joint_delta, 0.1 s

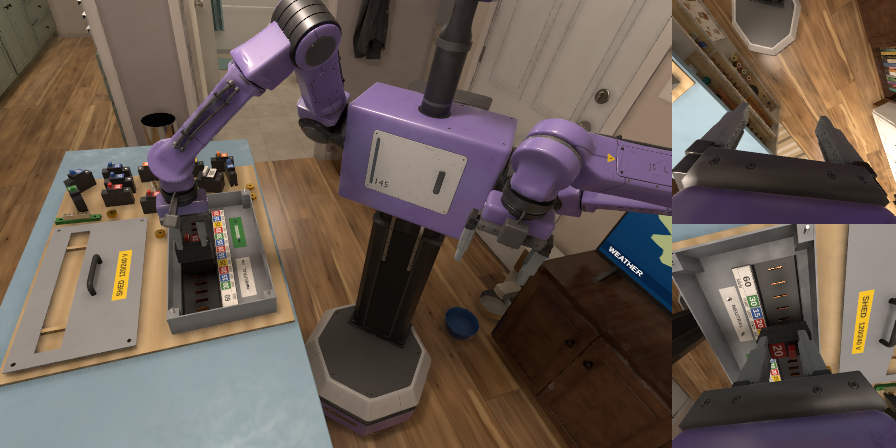R joints 147 -12 -33 121 54 -50 92, 400 -395 970, 0 0 -100, 70 -71 0, 39. L joints 148 65 67 137 -14 -116 108, 300 198 1135, 0 0 -100, 0 100 0, 94. Torso joints 766. Base. Camera 806 108 1562, -70 -28 -66, -44 89 9

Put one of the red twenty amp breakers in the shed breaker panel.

R460536516494509555460490 B500500500
